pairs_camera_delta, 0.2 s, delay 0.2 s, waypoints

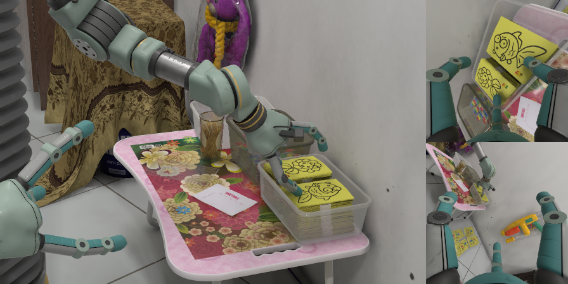R -165 58 865, 59 -26 76, 77 -11 -63, 142, tips 0 -82 147, 71 41 147, -71 41 147. L 166 46 1384, 60 58 55, -13 75 -65, 102, tips 0 60 146, 51 -29 146, -51 -29 146. Camera 1001, 3 -90 -43

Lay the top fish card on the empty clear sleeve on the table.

R: position x=+0 y=+0 z=+0 | L: position x=+16 y=-2 z=+6 rotation rx=+0.3 ry=+0.5 rz=+0.1 grip=+1 thumb thumb_x=+0 thumb_y=+2 thumb_z=+0 index index_x=+0 index_y=+0 index_z=+1 middle middle_x=+0 middle_y=+0 middle_z=+1
